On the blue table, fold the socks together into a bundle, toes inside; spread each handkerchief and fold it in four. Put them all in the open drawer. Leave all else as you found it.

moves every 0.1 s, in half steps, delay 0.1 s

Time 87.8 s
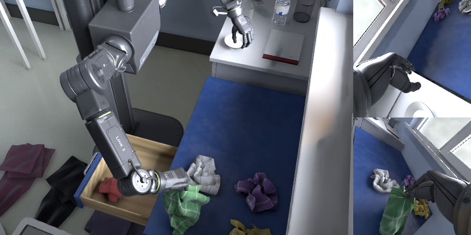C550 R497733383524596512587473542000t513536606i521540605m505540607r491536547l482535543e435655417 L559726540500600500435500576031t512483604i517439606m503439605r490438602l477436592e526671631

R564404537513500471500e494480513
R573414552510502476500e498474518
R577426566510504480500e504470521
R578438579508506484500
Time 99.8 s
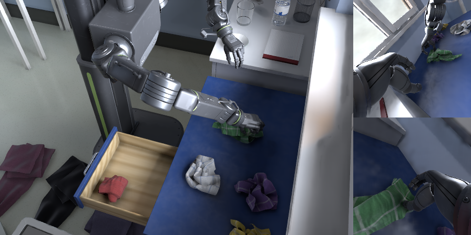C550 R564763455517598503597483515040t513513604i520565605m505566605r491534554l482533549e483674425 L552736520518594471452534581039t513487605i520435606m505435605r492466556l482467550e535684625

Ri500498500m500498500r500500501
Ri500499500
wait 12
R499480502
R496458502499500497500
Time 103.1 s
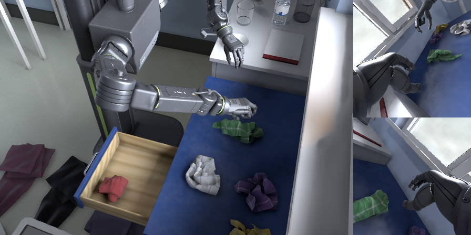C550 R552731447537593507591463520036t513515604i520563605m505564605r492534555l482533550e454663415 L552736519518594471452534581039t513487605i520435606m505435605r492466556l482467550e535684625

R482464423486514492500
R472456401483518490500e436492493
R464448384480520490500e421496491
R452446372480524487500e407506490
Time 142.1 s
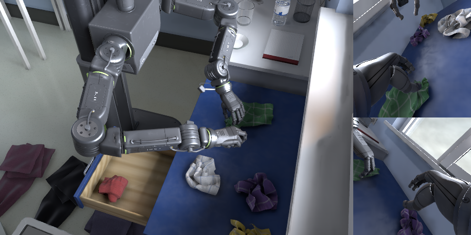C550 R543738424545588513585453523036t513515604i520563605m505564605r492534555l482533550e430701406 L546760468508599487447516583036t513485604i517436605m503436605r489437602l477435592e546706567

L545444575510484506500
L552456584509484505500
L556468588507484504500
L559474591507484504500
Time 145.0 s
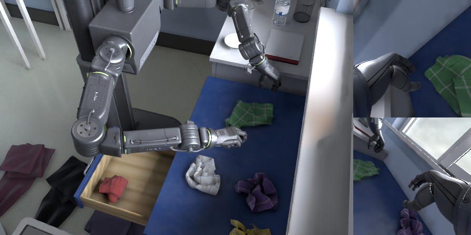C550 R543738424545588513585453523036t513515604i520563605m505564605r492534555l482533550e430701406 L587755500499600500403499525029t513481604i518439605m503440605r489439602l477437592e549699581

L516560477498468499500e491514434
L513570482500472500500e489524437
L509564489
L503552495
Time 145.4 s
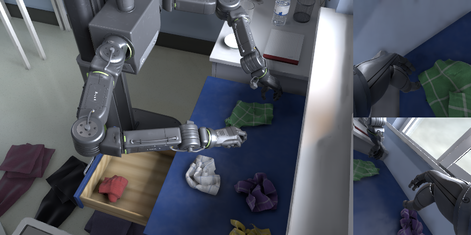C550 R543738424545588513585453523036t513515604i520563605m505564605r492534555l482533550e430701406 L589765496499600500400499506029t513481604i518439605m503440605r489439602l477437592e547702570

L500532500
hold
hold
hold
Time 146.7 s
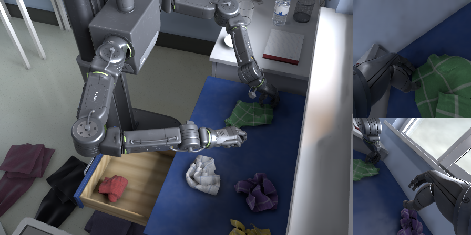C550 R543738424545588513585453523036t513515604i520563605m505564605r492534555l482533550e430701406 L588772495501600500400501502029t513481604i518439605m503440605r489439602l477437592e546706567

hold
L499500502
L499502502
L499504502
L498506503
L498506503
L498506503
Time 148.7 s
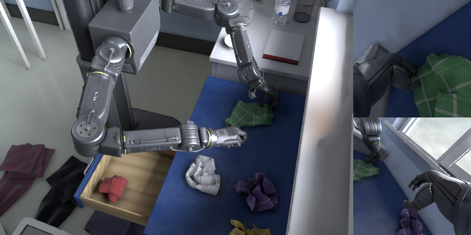C550 R542738424545588513585453523036t513515604i520563605m505564605r492534555l482533550e430701406 L588773495500600500400500502022t512479605i517444606m503443605r489443602l476441592e546707567

L495504504t500495500i500507500m500505500r500505500l500505500
L496504502t500495500i500507500m500505500r500505500l501505500
L496504502t500494499i500507499m500505500r500505500l501505500
L496504502t500494500i500507499m500505500r500505500l500505500
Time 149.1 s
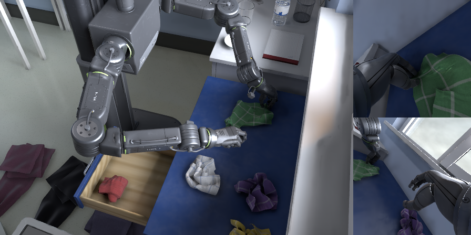C550 R542738424545588513585453523036t513515604i520563605m505564605r492534555l482533550e430701406 L587773495500600500400500502011t512474605i517452606m503449605r489449602l476447592e546707567

L495502504t500495500i500507499m500505500r500505500l500505500
L495502504t501496500m500505500r500505500l500505500
L498504503t501494500i500504499m500505500r500505500l500505500
Lt500494500m500505500r500505500l500505500
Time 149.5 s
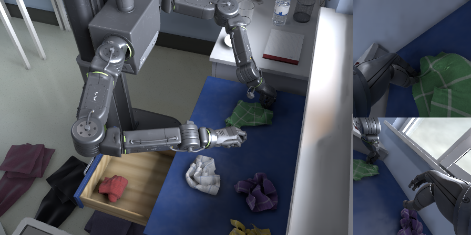C550 R543738424545588513585453523036t513515604i520563605m505564605r492534555l482533550e430701406 L587773495500600500400500502001t512469605i518458606m503455605r489455602l477453592e546707567

Lt500498500m500506500r500506500l500505500
Lt500494498i500504499m500502499
Lt501485495i499509497m501504498
L498504503t502477491i498513495m501505497
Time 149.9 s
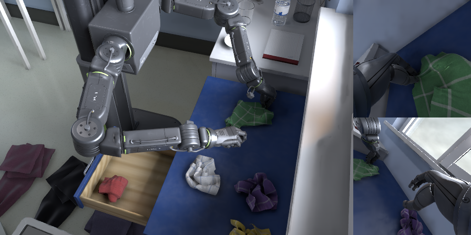C550 R542738424545588513585453523036t513515604i520563605m505564605r492534555l482533550e430701406 L587773495500600500400500502000t512469606i518457606m503459606r489461603l476459592e546707567

Lt503473489i498514494m501507497
Lm500507496l500501500
Lt504475489i501515494
hold
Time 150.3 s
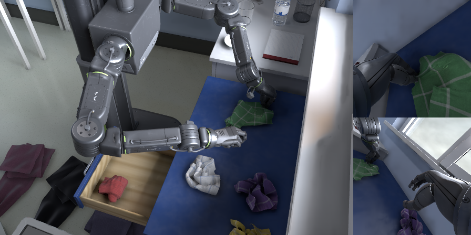C550 R543738424545588513585453523036t513515604i520563605m505564605r492534555l482533550e430701406 L586773495500600500400500502000t512467605i517457606m504458606r489462602l477460592e546707567

hold
L499498502500502500500
L496486502499504497500
L494470501499506497500
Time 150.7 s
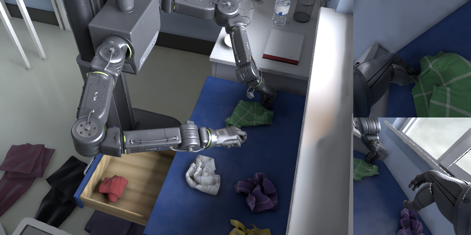C550 R543738424545588513585453523036t513515604i520563605m505564605r492534555l482533550e430701406 L586773495500600500400500502000t512466605i518457606m502459605r489462602l476461592e546707567

L490454501499508494500e505468510
L488444500499510494500e506452509
L488438500499512494500e506446509
L490444501500512496500e505452508
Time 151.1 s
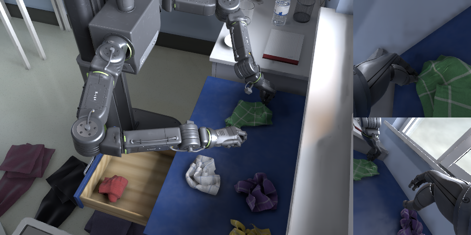C550 R543738424545588513585453523036t513515604i520563605m505564605r492534555l482533550e430701406 L585766495503600499400503507000t512466605i518457606m502459605r489462602l476461592e547702569

L492454502500510496500e504466509
L494470501
L496484502
hold
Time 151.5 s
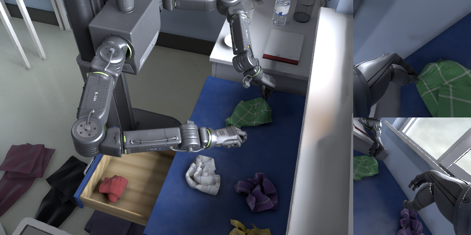C550 R543738424545588513585453523036t513515604i520563605m505564605r492534555l482533550e430701406 L584759495506600499401506512000t512466605i518457606m502459605r489462602l476461592e548695571

hold
L499498502
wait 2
Rt500497501i500505501m500502501r500500501
Rt500489501i499513501m500509501r500499513l501498505
Rt500480500i498518500m499518501r499510534l500502524
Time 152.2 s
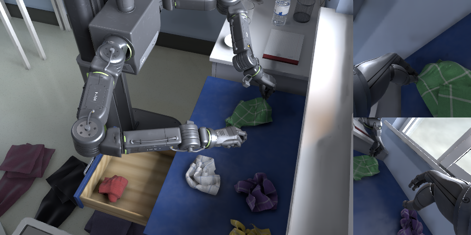C550 R543738424545588513585453523039t513514605i520566606m505565606r492534556l482533550e430701406 L584758494506600499401506513000t512466605i518457606m502459605r489462602l476461592e548695571

Rt500478498i498518499m498522500r497540545l497523540
Ri499514498m498518499r498553534l494548533
Rr499547514l494551514
Rr500521500l497533498
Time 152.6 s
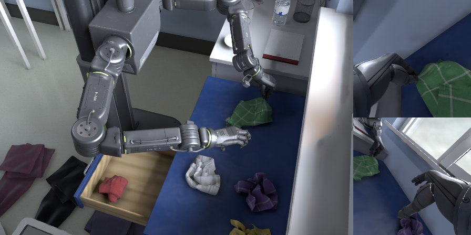C550 R543738424545588513585453523080t513492604i518587605m503588606r489574604l479562592e430701406 L584758494506600499401506513000t512466605i518457606m502459605r489462602l476461592e548695571

Rr500510498l500514495
Rt500503501i499499500m500499500r500502499l500497501
R501498503503498502500t500511501i499494501m500493500r500496500l500488504 L494486501496502500500
R500498504509498505500t500516501i500488501m500488500r500488500 L490466501491506499500
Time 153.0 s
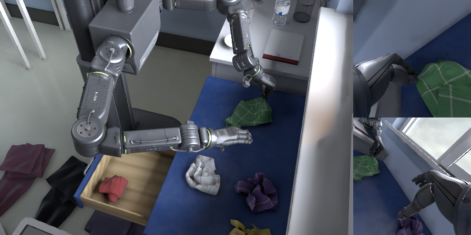C550 R543738424545588513585453523080t512491604i518588605m503589605r489588602l477582589e430701406 L584758494506600499401506513000t512466605i518457606m502459605r489462602l476461592e548695571

R501498506514496511500i500487501m500488500r500488500l500493502 L481438500485510498500
R500496507521496515500t500509500i500489500m500488500r500489500 L476416501479512496500
R502496508526496518500t500505500i500497500m500495500r500496500 L470402503474514496500
R502498508529496518500i500497500m500495500r500495500 L470398503472516497500e498460560
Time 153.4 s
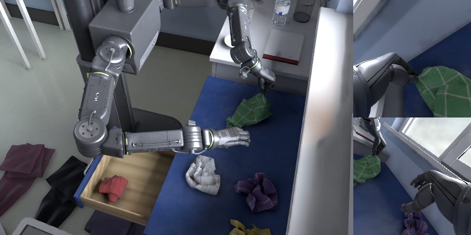C550 R543738425539589521588457521054t513507604i518573606m503575605r489574602l477572592e432702406 L581749494507599490402508517000t512466605i518458606m502459605r489462602l476461592e548692576

R504498509532498517500t500503500i500501500m500500499 L472398504471516498500
R504498509533498515500t500509500i500497500m500498500 L474402505471516498500
R503498511533500515500t500499500i500499500m500497500 L475404506468514499500
R503498511532500513500t500503500m500498500 L476408509469514497500
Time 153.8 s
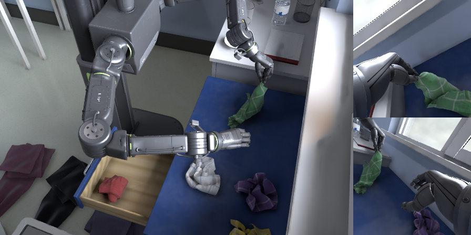C550 R543738427530587538591462515047t513513605i518572606m503572605r489571602l477572592e435703406 L577732494507596474404513524000t512466605i518458606m502459605r489462602l476461592e548686586

R501500510532502513500t500496500i500498500m500498500 L478412510466514498500e490484555
R502500513532502513500 L478416510467514496500e489488552
R502500513532504513500t500497500 L479420508468514499500
R502500513534504514500 L481422507468512499500
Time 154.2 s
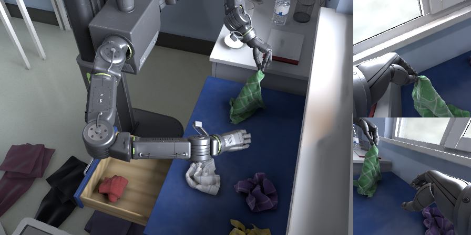C550 R543738429524581554594467508047t513510605i517570606m503570605r489571602l477572592e437704406 L573718494505590456406520528000t512466605i518458605m502459605r489462602l476461592e546683596

R502502513535504512500 L483426508469512500500
R500502512533504511500 L486430508472512499500
R501500510533504511500 L488434509474514500500
R501502510533504511500 L488438509476514501500
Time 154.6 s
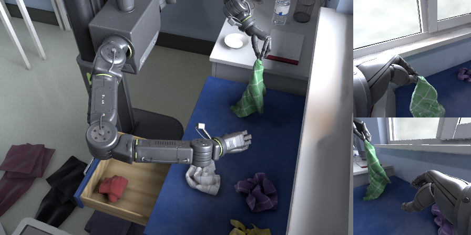C550 R544738431520571568596473500048t513509605i517570606m503570605r489571602l477572592e439706406 L571705495502581442408525531000t512466605i518458605m502459605r489462602l476461592e545683603

R501502510534506509500 L490440508478514501500e489494529
R500502512534506507500 L490444508480514502500e490492524
R498502511535506505500 L491446506481514500500
R496502510535506505500e499530506 L491450506483514501500
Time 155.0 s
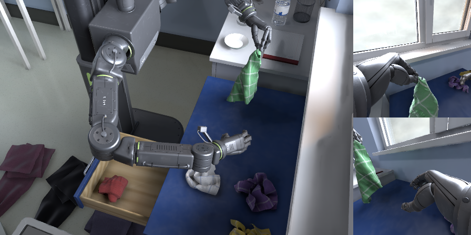C550 R544738433519557580597479492048t513509605i517570606m503570605r489571602l477572592e440709407 L569696495496573432411528535000t512466605i518458605m502459605r489462602l476461592e543683608

R498502508531506503500e498534508 L494458506486512501500
R498502508524506503500e496528507 L495468504490510501500
R499500506515504502500 L498480503493506500500
hold
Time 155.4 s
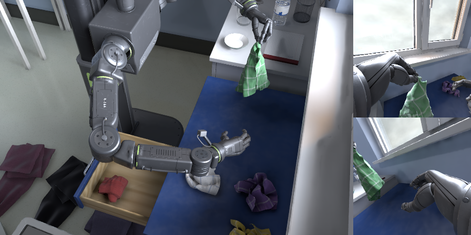C550 R544738434521544588597482486048t513509605i517570606m503570605r489570602l477572592e439713408 L568689496491568427413530539000t512466605i518458605m502459605r489462602l476461592e542682610

hold
hold
hold
hold
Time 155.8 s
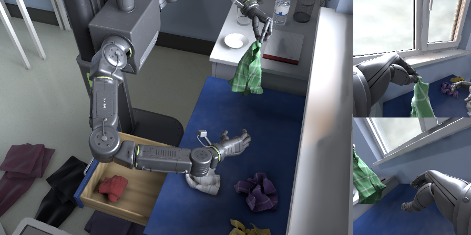C550 R544738434521542588597483485048t513509605i517570606m503570605r489570602l477572592e439714408 L568688496491567427413531539000t512466605i518458605m502459605r489462602l476461592e542682611

hold
hold
hold
hold
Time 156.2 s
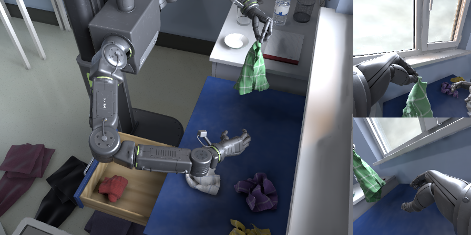C550 R544738434521542588597483485048t513509605i517570606m503570605r489570602l477572592e439714408 L568688496491567427413531539000t512466605i518458605m502459605r489462602l476461592e542682611

hold
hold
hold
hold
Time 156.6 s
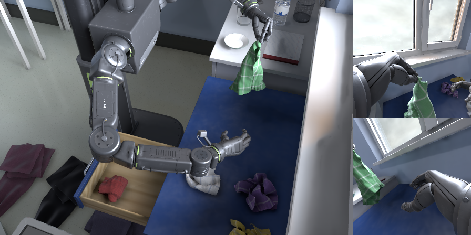C550 R544738434521542588597483485048t513509605i517570606m503570605r489570602l477572592e439714408 L568688496491567427413531539000t512466605i518458605m502459605r489462602l476461592e542682611

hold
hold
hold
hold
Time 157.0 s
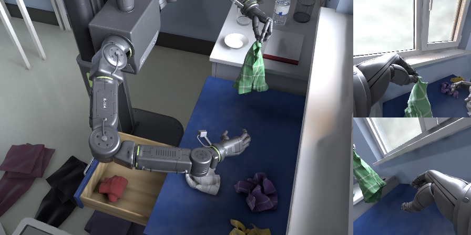C550 R544738434521542588597483485048t513509605i517570606m503570605r489570602l477572592e439714408 L568688496491567427413531539000t512466605i518458605m502459605r489462602l476461592e542682611

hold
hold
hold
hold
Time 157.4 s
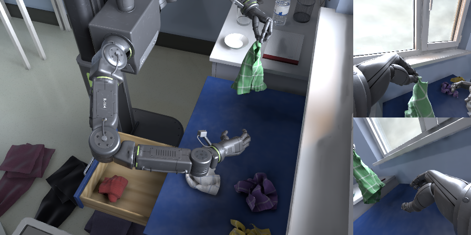C550 R544738434521542588597483485048t513509605i517570606m503570605r489570602l477572592e439714408 L568688496491567427413531539000t512466605i518458605m502459605r489462602l476461592e542682611

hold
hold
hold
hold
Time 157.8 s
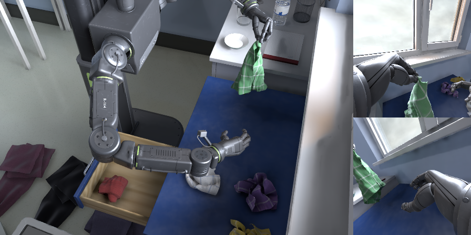C550 R544738434521542588597483485048t513509605i517570606m503570605r489570602l477572592e439714408 L568688496491567427413531539000t512466605i518458605m502459605r489462602l476461592e542682611

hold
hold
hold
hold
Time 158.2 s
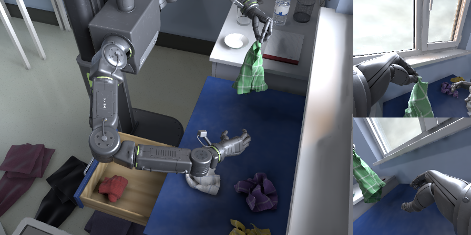C550 R544738434521542588597483485048t513509605i517570606m503570605r489570602l477572592e439714408 L568688496491567427413531539000t512466605i518458605m502459605r489462602l476461592e542682611

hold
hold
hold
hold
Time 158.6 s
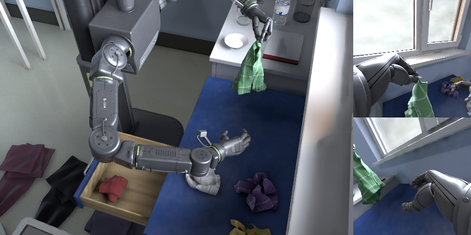C550 R544738434521542588597483485048t513509605i517570606m503570605r489570602l477572592e439714408 L568688496491567427413531539000t512466605i518458605m502459605r489462602l476461592e542682611

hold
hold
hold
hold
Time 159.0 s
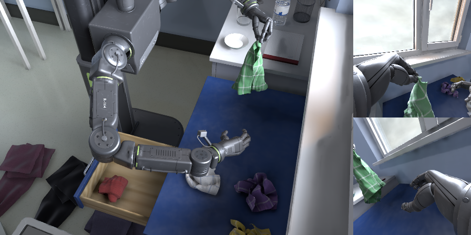C550 R544738434521542588597483485048t513509605i517570606m503570605r489570602l477572592e439714408 L568688496491567427413531539000t512466605i518458605m502459605r489462602l476461592e542682611

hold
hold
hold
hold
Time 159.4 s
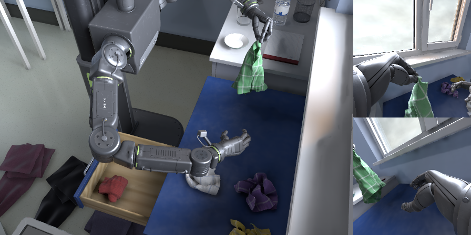C550 R544738434521542588597483485048t513509605i517570606m503570605r489570602l477572592e439714408 L568688496491567427413531539000t512466605i518458605m502459605r489462602l476461592e542682611

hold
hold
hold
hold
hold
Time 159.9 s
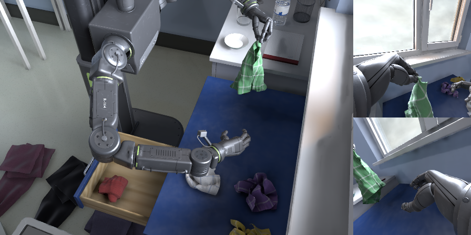C550 R544738434521542588597483485048t513509605i517570606m503570605r489570602l477572592e439714408 L568688496491567427413531539000t512466605i518458605m502459605r489462602l476461592e542682611

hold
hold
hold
L496500502501506498500
